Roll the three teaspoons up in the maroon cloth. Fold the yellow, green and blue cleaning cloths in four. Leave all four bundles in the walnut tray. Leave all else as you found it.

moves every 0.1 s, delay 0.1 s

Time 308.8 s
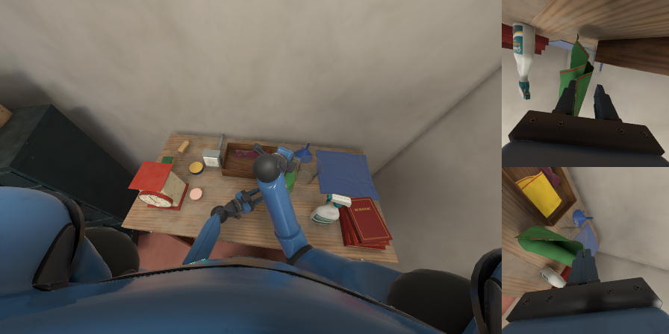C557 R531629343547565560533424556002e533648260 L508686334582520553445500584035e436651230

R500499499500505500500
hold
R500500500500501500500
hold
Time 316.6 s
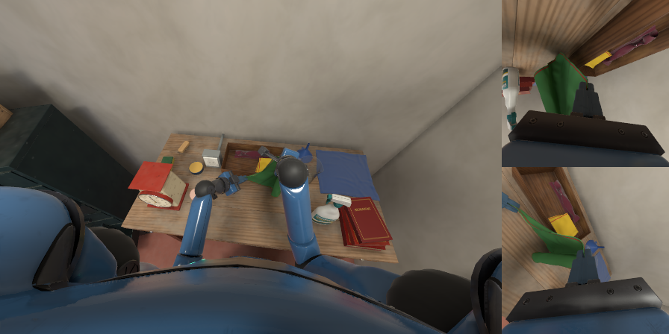C557 R524631345506569572532431564002e541650254 L485674348559559555456467583002e440652237

R495504502500490506500 L479485506500503513500
R495505501499490506500 L479485505500503513500
R495505502499490506500 L480485505500503513500
R495506502498490506500 L481485505500503513500
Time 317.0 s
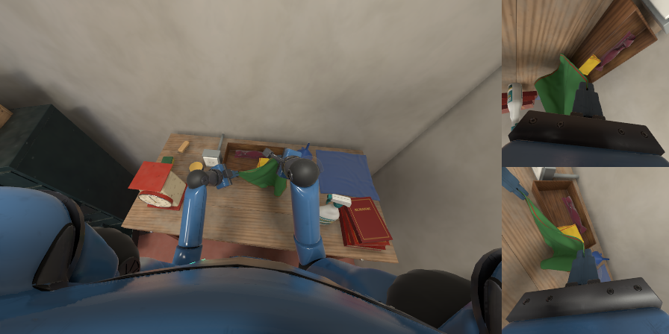C557 R521633346486569571528434570002e544651252 L474666350547571552468458585002e441653246

R494507502497491506500 L482485505501503512500
R494508502497491506500 L483486505501503512500
R495509502497491507500 L484487504500503513500
R495510501497490507500 L485487504500503513500
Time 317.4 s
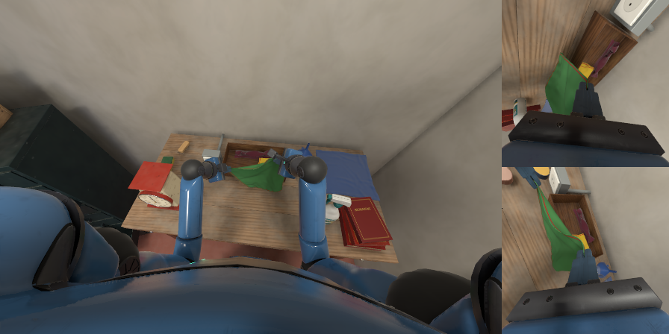C557 R519636347470570565523440576002e546651253 L466660352535578551481453586002e442653253

R495511501498490506500 L486486504500503513500
R495512502498491506500 L488487504500503513500
R495513502497491507500 L489489504501503513500
R495514502497491507500 L490490504501503512500
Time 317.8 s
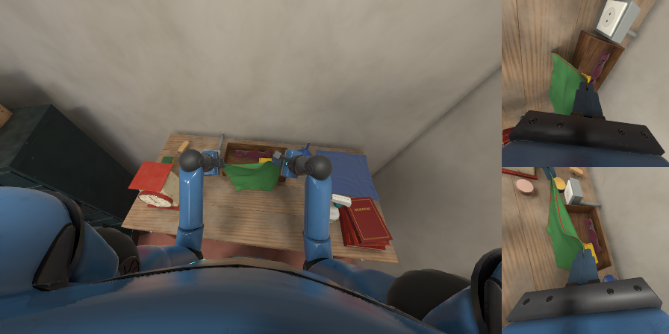C557 R516642348454569556518445582002e548651253 L460654354521584550495450586002e442652261

R495515502498491507500 L491490504500503512500
R495515501498491506500 L491490503500503512500
R497511500498493504500 L494492502500502509500
R498506500499496503500 L496496501500501506500
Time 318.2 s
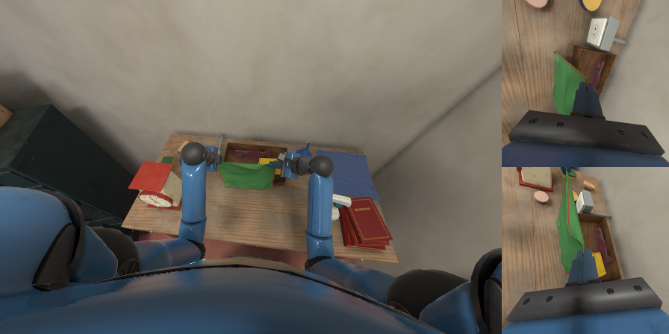C557 R514648349440565547511449585002e549651253 L456650355508586550508450586002e444651266

L498498501
hold
hold
R500500500
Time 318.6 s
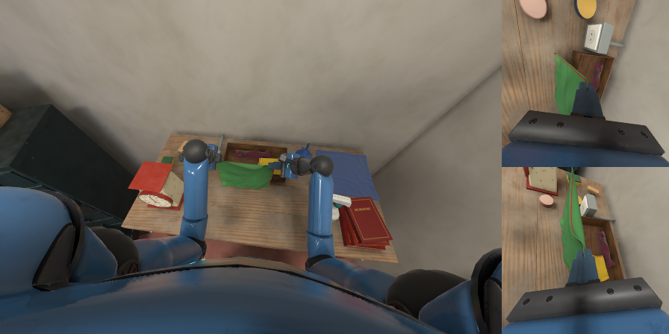C557 R514649349438564545511450586002e549651253 L455649356505587550510450586002e444651267

hold
R500500500
hold
hold
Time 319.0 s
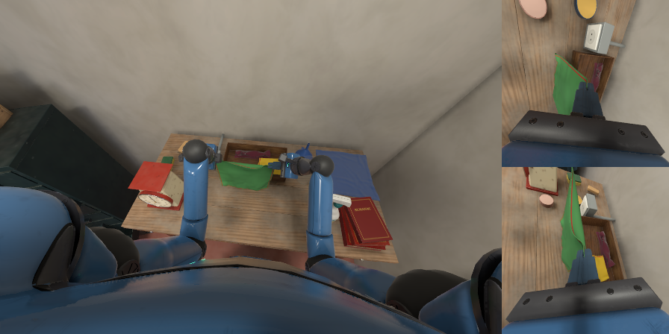C557 R514649349438564545510450586002e549651253 L455649356506587550510450586002e444651267

hold
hold
hold
hold
